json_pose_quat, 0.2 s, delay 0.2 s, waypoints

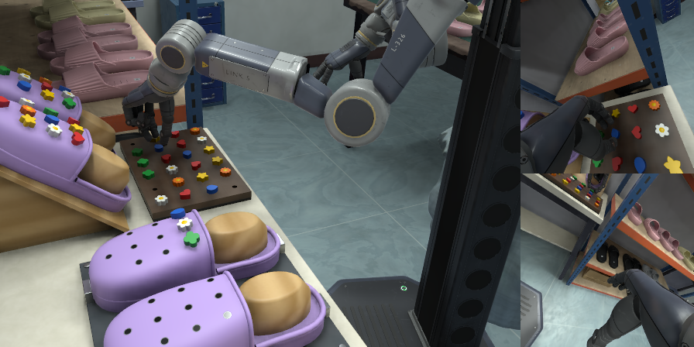R 139 -288 12, 0 0 -100, 100 0 0, 96, tips 15 -12 123, 21 106 124, 4 106 125, -13 107 122, -28 104 102. L 564 -17 50, 0 0 -100, -67 74 0, 22, tips 15 -28 124, 24 -66 125, 6 -65 125, -10 -40 66, -21 -39 59. Base. Camera 456 934 523, -8 -86 -51, -100 9 1
{"right": {"position": [0.139, -0.288, 0.012], "rotation": [0.000, 0.708, 0.707, 0.002], "gripper": 0.096, "thumb": [0.015, -0.012, 0.123], "index": [0.021, 0.106, 0.124], "middle": [0.004, 0.106, 0.125], "ring": [-0.013, 0.107, 0.122], "little": [-0.028, 0.104, 0.102]}, "left": {"position": [0.564, -0.017, 0.050], "rotation": [0.002, 0.360, -0.933, 0.002], "gripper": 0.022, "thumb": [0.015, -0.028, 0.124], "index": [0.024, -0.066, 0.125], "middle": [0.006, -0.065, 0.125], "ring": [-0.010, -0.040, 0.066], "little": [-0.021, -0.039, 0.059]}, "base": [0.000, 0.000, 0.000]}

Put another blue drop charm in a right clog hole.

{"right": {"rotation": [-0.001, 0.707, 0.707, 0.000]}, "left": {"position": [0.564, -0.017, 0.034], "rotation": [0.002, 0.365, -0.931, -0.001], "gripper": 0.013, "thumb": [0.015, -0.032, 0.124], "index": [0.024, -0.061, 0.125], "middle": [0.006, -0.061, 0.125]}}
